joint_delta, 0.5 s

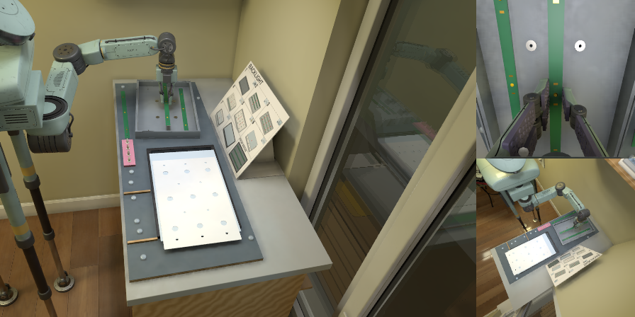R joints -85 103 79 91 -104 -100 88, 646 321 71, 0 -1 -100, -99 13 0, 17. Torso joints 618. Base. Camera 396 -1060 913, 32 71 -63, 94 -31 13

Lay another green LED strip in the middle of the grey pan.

R497481512517521515493491 B500500500
